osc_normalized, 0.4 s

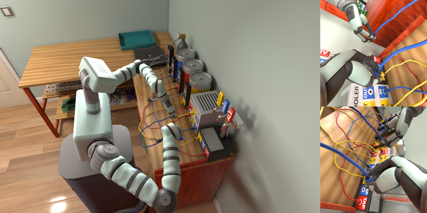R 449 -116 211, 31 -12 -94, 35 94 0, 10, tips 13 27 104, 22 48 106, 5 49 105. L 452 40 217, 27 2 -96, -31 95 -7, 9, tips 12 -28 104, 21 -49 105, 4 -51 105. Base. Camera 206 -700 1114, 16 67 -72, 97 -23 -1

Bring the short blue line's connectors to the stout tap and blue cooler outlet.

[0.294, 0.113, -0.537, -0.005, 0.000, 0.533, 1.00, 0.000, 0.000, 0.000, 0.000, 0.000, 0.000, 0.000, 0.000, 0.000, 0.292, 0.037, -0.268, 0.099, -0.100, -0.503, 1.00, 0.000, 0.000, 0.000, 0.000, 0.000, 0.000, 0.000, 0.000, 0.000, 0.000, 0.000, 0.000]
